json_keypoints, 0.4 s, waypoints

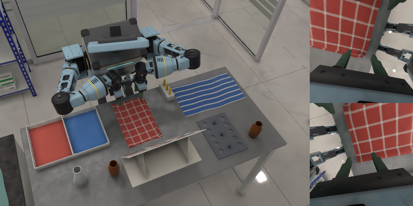R 316 -68 927, 0 9 -100, 100 0 0, 60. L 315 63 926, 1 -9 -100, -100 1 -1, 60. Base. Camera 1430 -380 2361, -55 28 -79, 41 91 4
{"right": {"points": [316.0, -78.4, 1046.7, 276.4, -67.7, 927.1, 356.0, -67.8, 927.2]}, "left": {"points": [314.8, 73.9, 1045.5, 275.5, 63.2, 925.7, 355.5, 62.8, 926.2]}, "base": [0.0, 0.0, 0.000]}

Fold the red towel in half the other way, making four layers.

{"right": {"points": [311.4, -95.5, 1031.8, 272.0, -84.1, 912.2, 351.6, -85.6, 912.3]}, "left": {"points": [311.7, 56.6, 1031.5, 272.2, 46.6, 911.7, 352.2, 44.8, 912.2]}, "base": [0.1, -0.3, 0.000]}
